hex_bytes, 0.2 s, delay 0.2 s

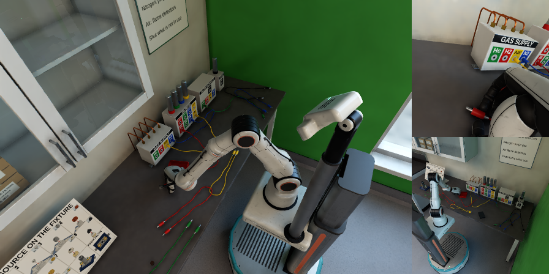R -305 1205 742, -30 95 -2, -32 -8 94, 9, tips 24 45 154, 25 89 157, 9 62 106, -14 57 94, -31 55 84. Base. Camera 2049, -5 73 68, 100 7 0

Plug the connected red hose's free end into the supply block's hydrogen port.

7EA79982086683E829EF5800800800800800800800800800800800800800800800800800800
